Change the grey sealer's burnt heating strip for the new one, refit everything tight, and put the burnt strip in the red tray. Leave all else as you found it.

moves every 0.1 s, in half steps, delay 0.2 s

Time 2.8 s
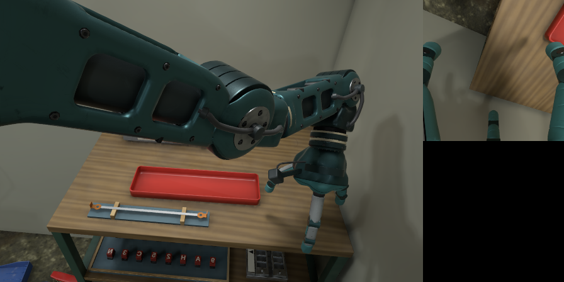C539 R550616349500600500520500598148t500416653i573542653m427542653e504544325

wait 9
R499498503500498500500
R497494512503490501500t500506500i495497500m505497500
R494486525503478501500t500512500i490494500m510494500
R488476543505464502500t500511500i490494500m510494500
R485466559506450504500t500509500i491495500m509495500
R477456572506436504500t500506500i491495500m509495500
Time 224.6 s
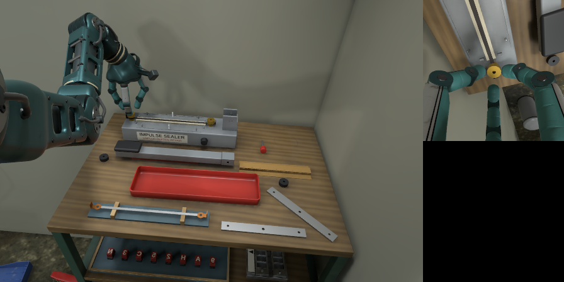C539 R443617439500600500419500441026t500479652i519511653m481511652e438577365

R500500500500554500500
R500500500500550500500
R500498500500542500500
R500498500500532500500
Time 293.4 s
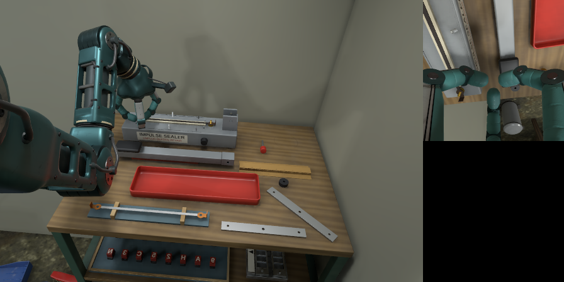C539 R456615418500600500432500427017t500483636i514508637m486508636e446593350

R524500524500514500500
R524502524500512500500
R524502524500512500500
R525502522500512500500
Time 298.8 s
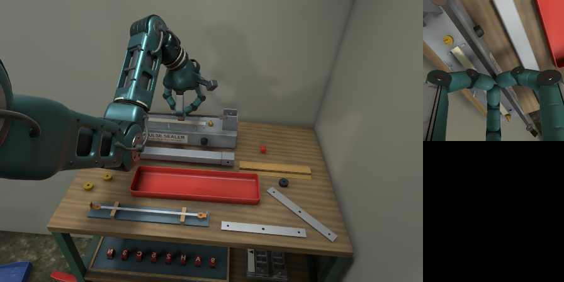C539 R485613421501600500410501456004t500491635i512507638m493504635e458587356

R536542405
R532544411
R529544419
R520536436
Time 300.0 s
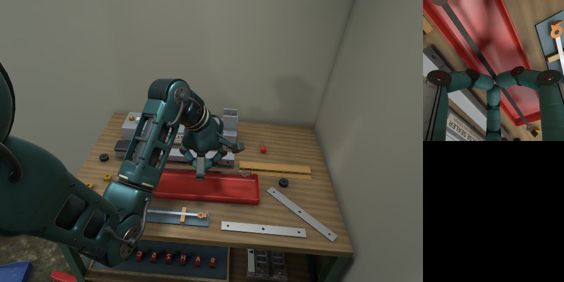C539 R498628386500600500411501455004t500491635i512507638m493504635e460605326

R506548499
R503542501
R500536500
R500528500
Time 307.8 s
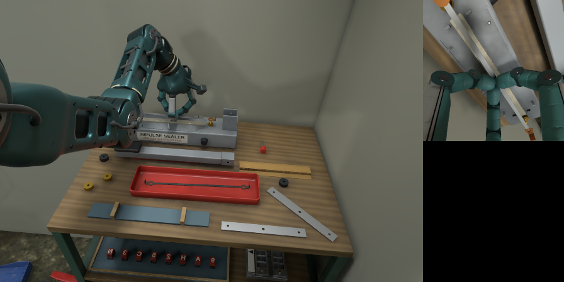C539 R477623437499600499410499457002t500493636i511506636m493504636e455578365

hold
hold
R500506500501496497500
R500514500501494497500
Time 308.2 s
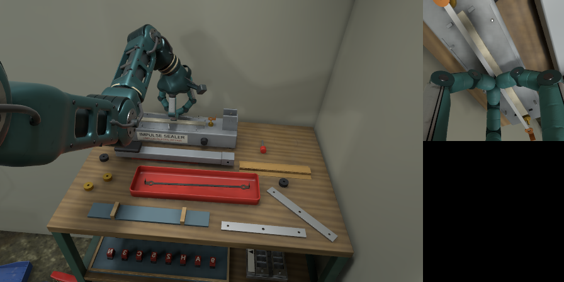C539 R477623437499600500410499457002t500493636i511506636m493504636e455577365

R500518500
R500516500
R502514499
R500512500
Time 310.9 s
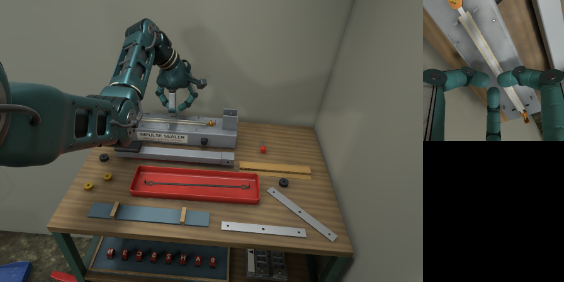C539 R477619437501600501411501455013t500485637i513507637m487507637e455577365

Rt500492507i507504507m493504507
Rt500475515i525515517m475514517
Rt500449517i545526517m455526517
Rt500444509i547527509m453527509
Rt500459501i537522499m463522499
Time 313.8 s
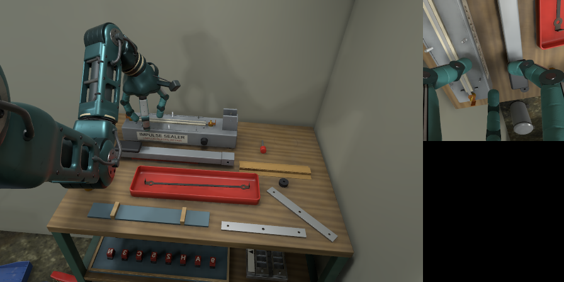C539 R458615420501600501427501432050t500460653i526515653m474515653e446592351

R478502475500488500500t500502499i497498499m503498499
R476504476500488500500t500503498i492496497m508496497
R478504475500490500500t500505500i499499500m501500500
R478504475500490500500t500505499i498499499m502499499
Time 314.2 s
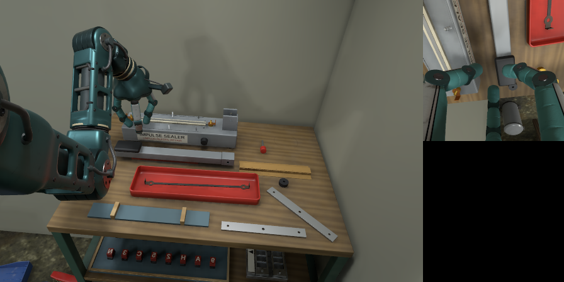C539 R453615415501600501433501426031t500474653i519511653m481511653e444595347

R478504475498490501500t500504499i497498499m502499499
R478504475498490501500t500502501i502501501m498501501
R480504474500490500500t500501500i499500500m501499500
R477506473500488500500t500499501i504502501m497502501
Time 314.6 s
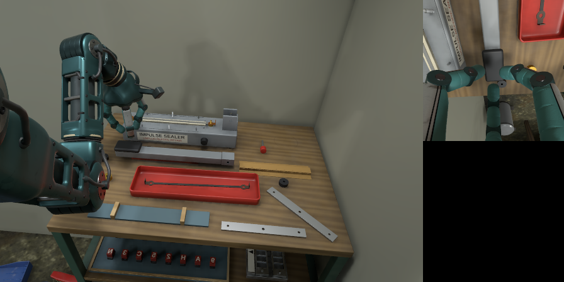C539 R448616410500600500438501421022t500478651i515509651m484509651e443598343

R477506473500488500500t500500501m498501501
R480506474500488500500t500500501
R480506474498490501500t500501500
R480506474498490501500
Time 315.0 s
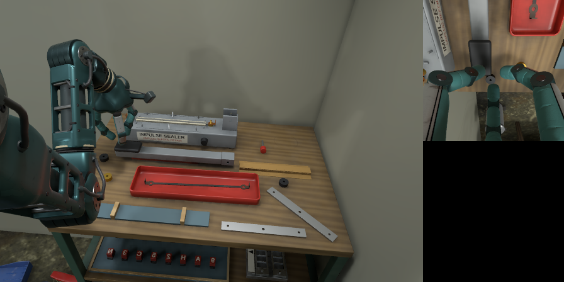C539 R443617404501600501445501416025t500478652i517510652m483510652e441601338

R480508474500490500500
R480508474500488500500
R481508473500488500500
R481508473500490500500
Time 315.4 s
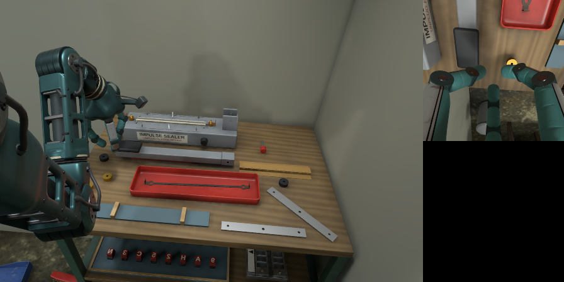C539 R439619399500600500452501412026t500479653i519511652m482510653e440603333

R480508474500490500500
R480508474498488501500
R481510473498488501500
R481510473500490500500
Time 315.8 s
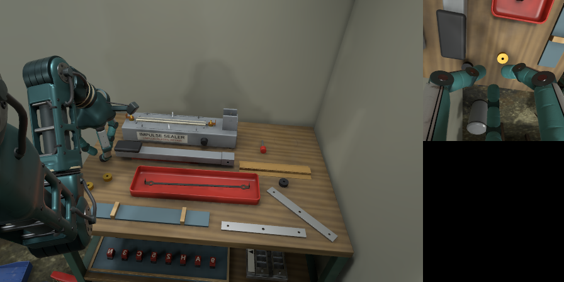C539 R435620393501600501459501409026t500479653i519511652m482510653e440605328

R481512473500490500500
R484514474501490502500
R485518476500490500500
R485520476500490500500
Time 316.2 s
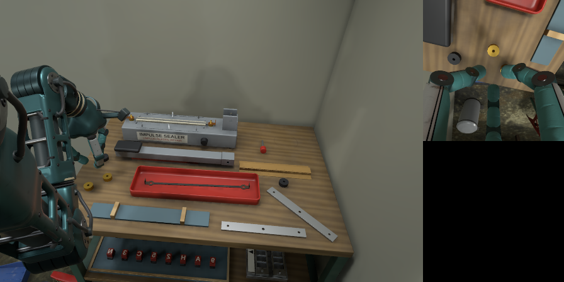C539 R431622388501600500466501406026t500479653i519511652m482510653e440607322

R486518478500492500500
R488518479498492501500
R492510488
hold
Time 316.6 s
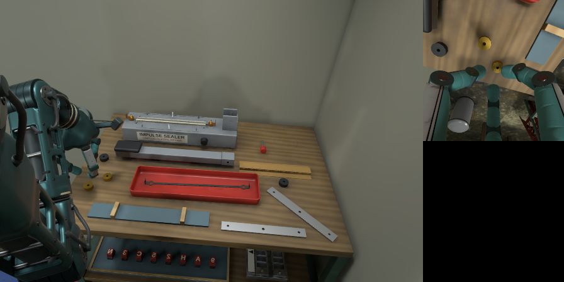C539 R428626383501600501473501404026t500479653i519511652m482510653e441609316

hold
hold
R501526502
R501548502
R502552499501500502500
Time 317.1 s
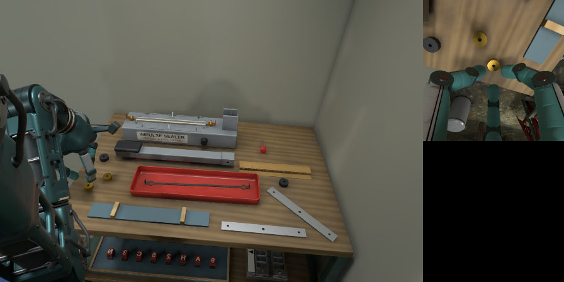C539 R427628381500600500475500403026t500479653i519511652m482510653e441609314

R499540498
R499522498
R500508500
hold
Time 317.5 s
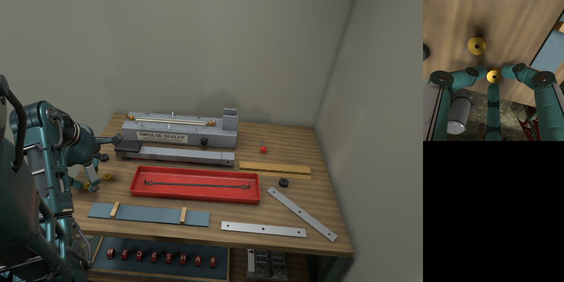C539 R427637381500600500475500403026t500479653i519511652m482510653e443610309

hold
Rt500503500i498499500m503499500
Rt500505500i496498500m504497500
Rt500505500m505497500
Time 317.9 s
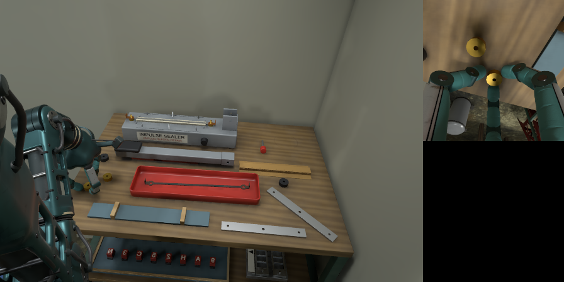C539 R427638381499600500475500403026t500479653i519511652m482510653e443610309

Rt500505500i496498500m505497500
Rt500502499i497498499m503498498
Rt500505497i493496496m507496496
Ri492496496m508496495
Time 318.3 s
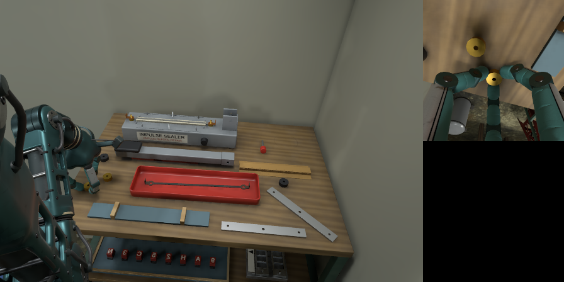C539 R427638381499600500475500403019t500483653i517510653m485509654e443610309

hold
Ri494496497
hold
hold
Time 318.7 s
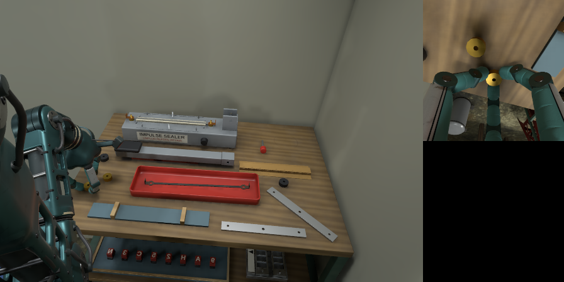C539 R427638381499600500475500403018t500483652i516509652m485509652e443610309

R501482502
R503462503
R514450516500502500500
R529448531499506498500
R549452550500510500500
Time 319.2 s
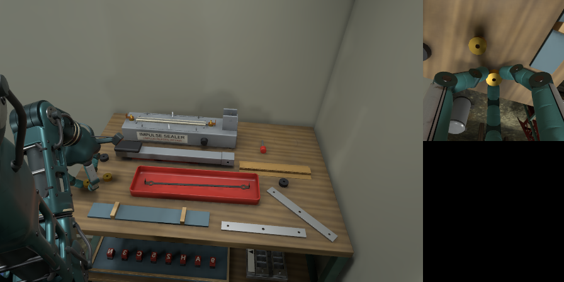C539 R427634381499600500475500403018t500483652i516509652m485509652e443610311

R565460565500512500500
R574466572500512500500
R579468572499514498500
R581472569499514498500
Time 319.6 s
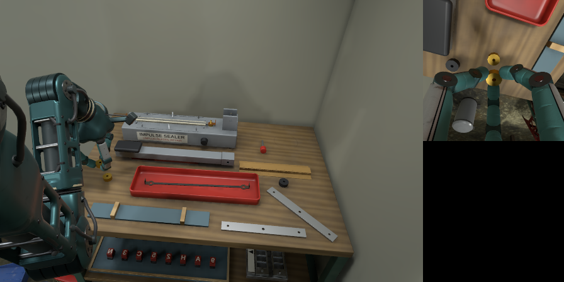C539 R436625391499600500469500405018t500483652i516509652m485509652e442607322

R583474568502514499500
R585478567502512499500
R588480564502512499500
R589482561502514499500
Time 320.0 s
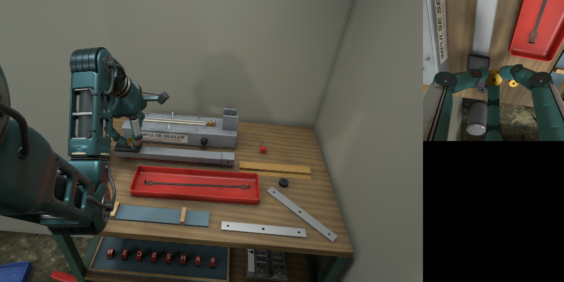C539 R453619405500600500460500408018t500483652i516509652m485509652e447601337

R591486560502514499500
R592488557500514500500
R595490554500512500500
R596492553502512499500
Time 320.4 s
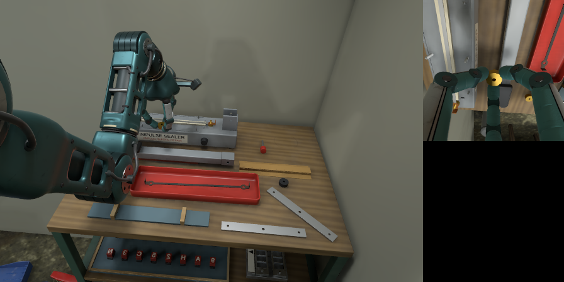C539 R472615418500600500451500413018t500483652i516509652m485509652e455594348

R597496549502512499500
R584500541502512499500
R570506534502510499500
R545518521
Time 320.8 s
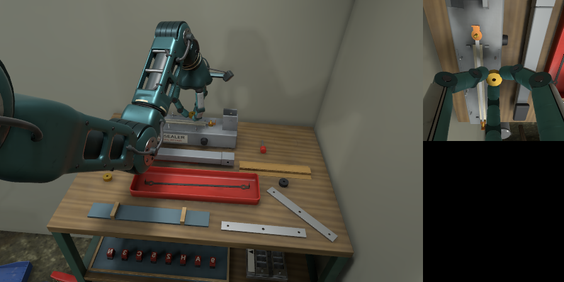C539 R492614429499600499444499417018t500483652i516509652m485509652e466583358

R522526510501502497500
R506518504
hold
R498500501
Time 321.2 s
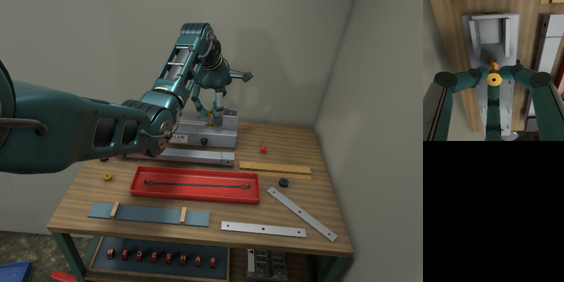C539 R503617434499600500440499420018t500483652i516509652m485509652e471578361

hold
R499502498
R497510499
R497518499501502502500
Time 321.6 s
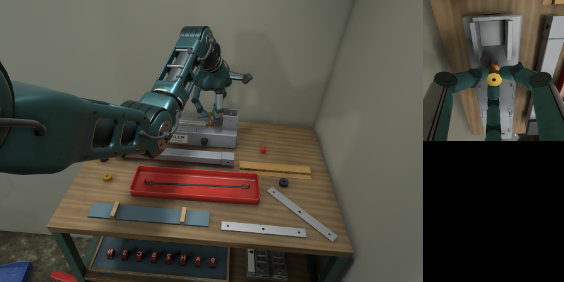C539 R503618434500600500440500420018t500483652i516509652m485509652e471578361

R497520499
R499516498
R500510500
hold
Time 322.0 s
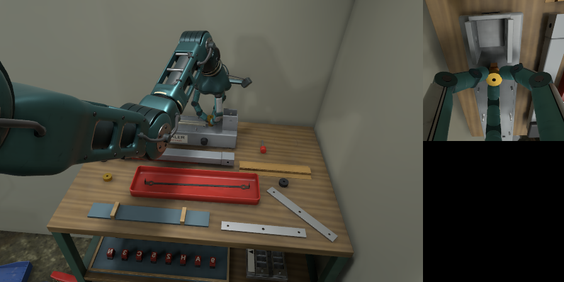C539 R503621434499600500439500421018t500483652i516509652m485509652e471579360

Rm506496497
hold
Rt500504499i495497498m505497498
Rt500501499i498499499m502499499
Rt500499500i501500500m499500500
Rt500499500i501501500m499501500
Rt500498500i502501500m498501500
Rt500498500
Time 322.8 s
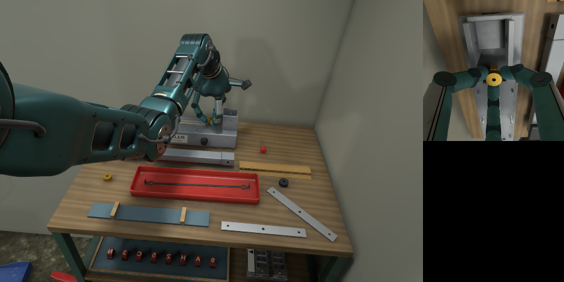C539 R503622434499600500439500421021t500482652i517510653m484509653e470579360

hold
Rt500499500m499501500
R500498500t500499500
R500490500t500499500
R500480500
R500474500
R500476500
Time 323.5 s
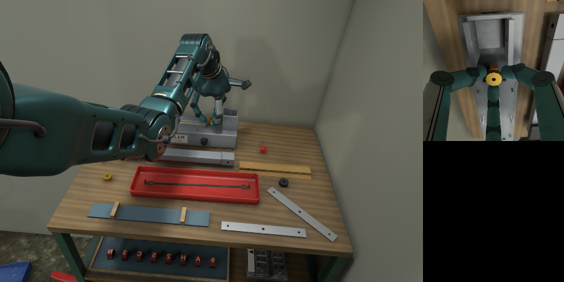C539 R503621434499600500439500421025t500479652i518510652m482510653e470579360

R500484500
hold
hold
hold
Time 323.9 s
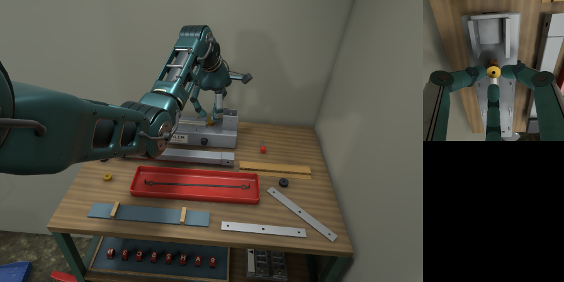C539 R503617434499600500439500421025t500479652i518510652m482510653e471578360

Rt500505500i496498500m505497500
hold
Rt500505500i496497500
Rt500505500i495497500m505497500
Rt500505500m505497500
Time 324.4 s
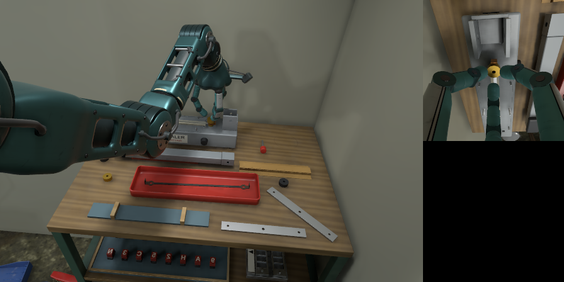C539 R503617434499600500439500421019t500483652i516509653m485509653e471578361

Rt500505500i495497500m505497500
Rt500505500i495497500m505497500
Rt500505500i495497500m505497500
Rt500505500i495497500m505497500
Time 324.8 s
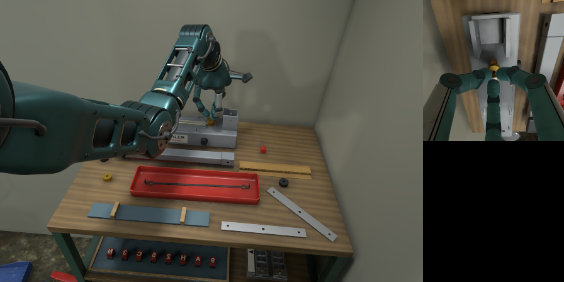C539 R503617434499600500439500421007t500489652i511506653m490506653e471578361

Rt500502499i497498498m504498498
Rt500505498i493496497m507496496
R499502498500498500500t500506497i493496496m508496495
R499512498m507496497
R500532500t500505498
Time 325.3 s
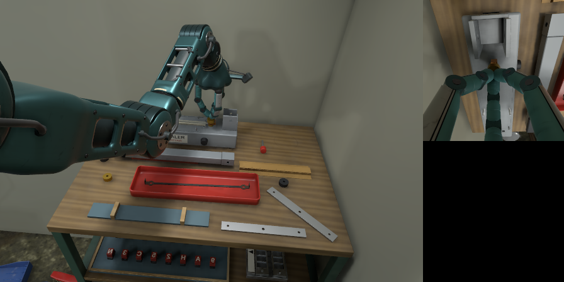C539 R503617434499600500439500421000t500492653i507504653m493504654e471578361

R500534500500526500500
R498532496498574501500
R499532498496608502500t500507496i491495495m509495495
R497532499495622502500
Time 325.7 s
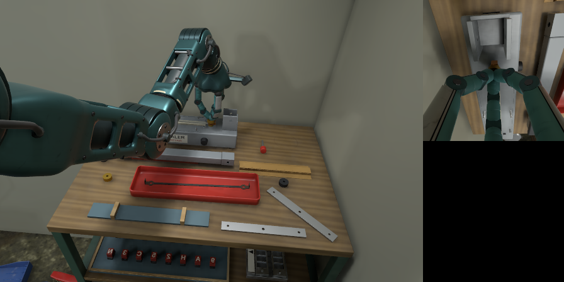C539 R503618434500600502435501424000t500492653i507504653m494503653e470578360

R497520499496598502500
R499500498496552500500t500507497
R499490498496490500500
R497490499498430501500
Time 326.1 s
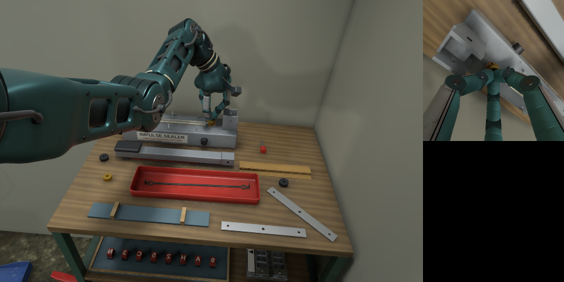C539 R503618434500600502401500489000t500492653i506504653m494503653e468568369

R498492496500392500500
R500496496502380499500
R504510498502404499500
R503532501502450499500
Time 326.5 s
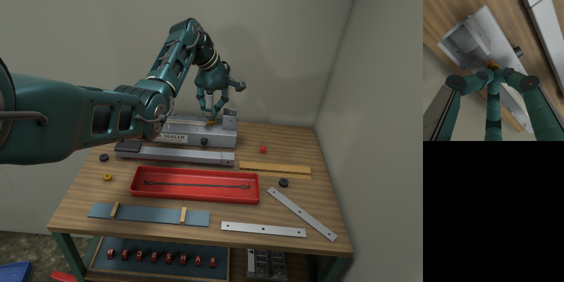C539 R502617434499600500412499453000t500493653i507504653m494504653e468575364

R501536502500512500500
R499530498498572501500
R497530499495610502500
R497530499495624504500
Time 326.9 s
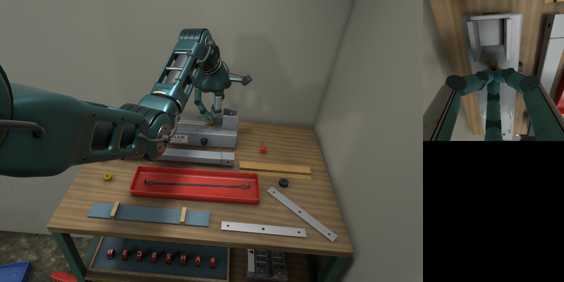C539 R503618434500600502435502424000t500493653i507504653m494503653e470579360

R497520499496600502500
R497500499497554499500
R497490499496492500500
R497490499498430501500
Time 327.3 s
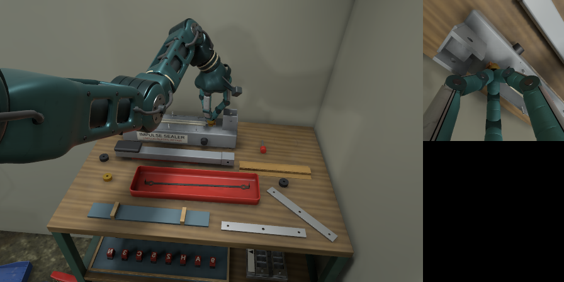C539 R503619434500600502401500489000t500493653i507504653m494503653e468568369

R500492496500392500500
R502496495502378499500
R504508498501404497500
R503532501501450497500
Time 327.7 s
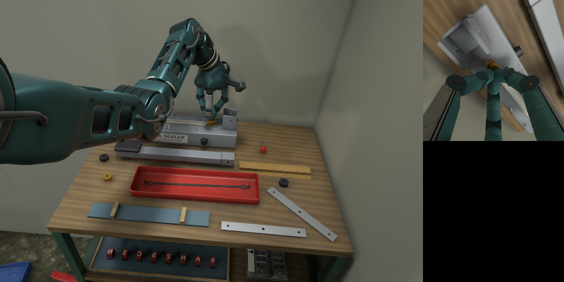C539 R502617434499600500412499453000t500493653i507504653m494504653e468575364

R501538502500512500500
R497530499499572503500
R497530499495610504500
R497530499495626504500
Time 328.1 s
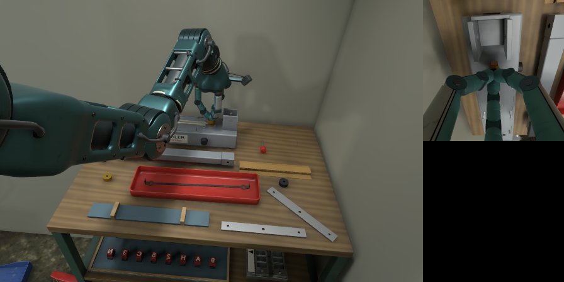C539 R503619434500600502435502424000t500493653i507504653m494503653e470579360

R497520499496600502500
R497500497496552500500
R497490499496490500500
R498490501497430499500
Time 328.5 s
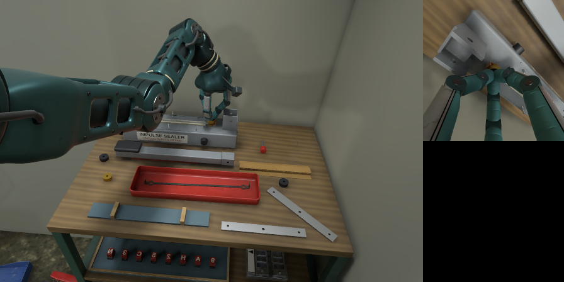C539 R503619434500600502401500489000t500493653i507504653m494503653e468568369

R500492496500392500500
R499496494502380499500
R503508497502404499500
R503532501502450499500
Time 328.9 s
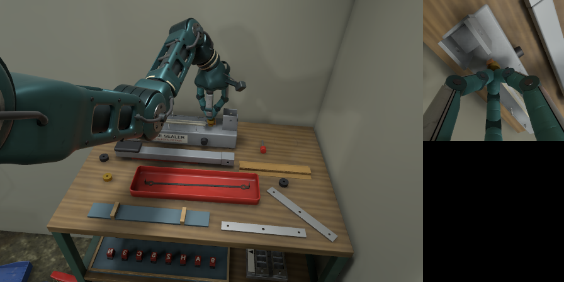C539 R502617434499600500412499453000t500493653i507504653m494504653e468574364

R501536502500512500500
R497530499498572501500
R497530499495612504500
R497530499495624504500
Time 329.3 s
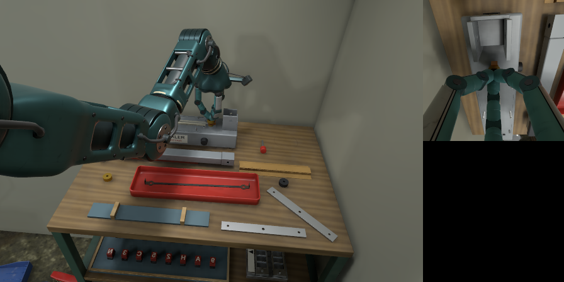C539 R503619434500600502436502424000t500493653i507504653m494503653e470579360

R497520499496600502500
R497500499496552500500
R497490499496490500500
R497490499497430499500
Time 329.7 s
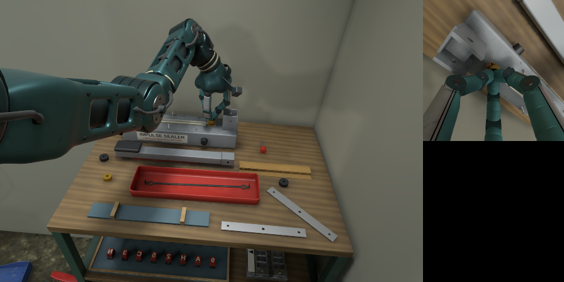C539 R503619434500600502401500489000t500493653i507504653m494503653e468568368

R498492496500394500500
R500496496502380499500
R504508498502404499500
R503532501502450499500
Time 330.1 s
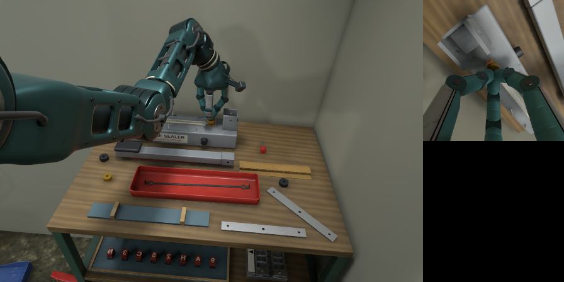C539 R502617434499600500412499453000t500493653i507504653m494504653e468574364

R501536502500512500500
R498530496498572501500
R497530497495610502500
R497530499495624504500
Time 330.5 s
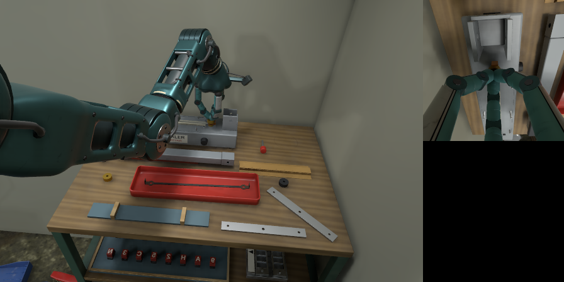C539 R503619434500600502435502424000t500493653i507504653m494503653e470579360

R497520499496602502500
R497500497496552500500
R497490499496490500500
R497490499498430501500
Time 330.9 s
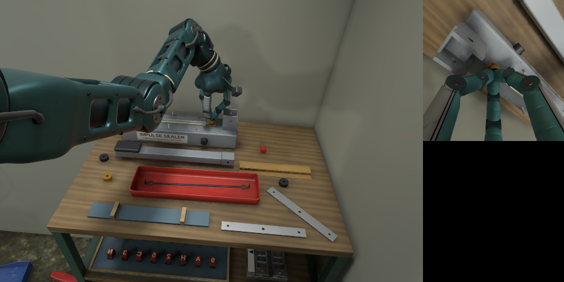C539 R503619434500600502401500489000t500493653i507504653m494503653e468568369

R500492496500394500500
R502496495502380499500
R504508498501404497500
R503532501501450497500
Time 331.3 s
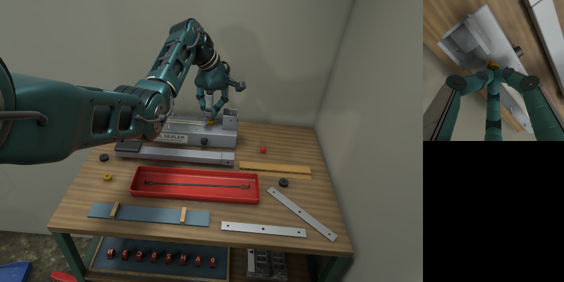C539 R502617434499600500412499453000t500493653i507504653m494504653e468575364

R498538501500512500500
R497530497499572503500
R497530497495610504500
R497530499495626504500
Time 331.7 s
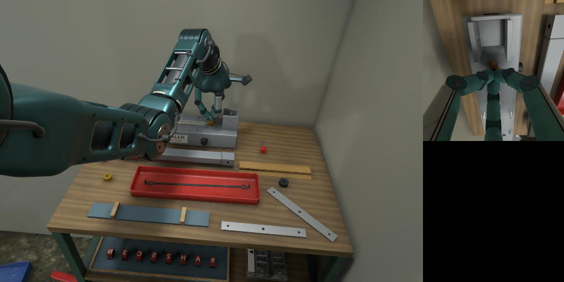C539 R503619434501600502435502424000t500493653i507504653m494503653e470579360

R497520499496602502500
R497500497496554500500
R496490500496490500500
R498490501498430501500
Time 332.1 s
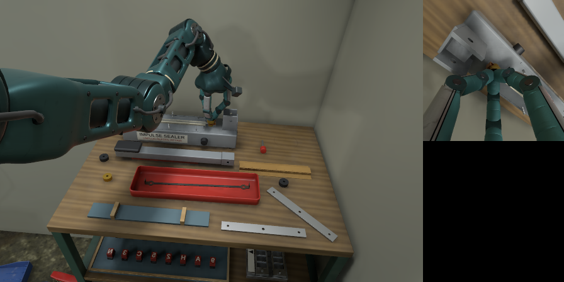C539 R503619434500600502401500489000t500493653i507504653m494503653e468568369

R500492496500392500500
R501496493502378499500
R503498497501404497500
R503500503501450497500
